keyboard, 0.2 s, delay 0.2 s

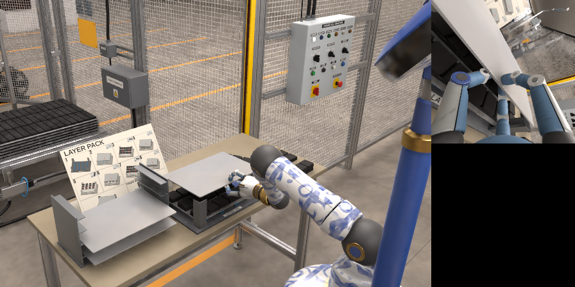R 68 848 1462, -66 13 74, 60 -49 63, 15, tips 0 -22 146, 3 3 137, -18 9 147. Base. Camera 1773, 1 43 90, 100 -1 0

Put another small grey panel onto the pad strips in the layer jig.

> d1 f23 k1 l1 x3
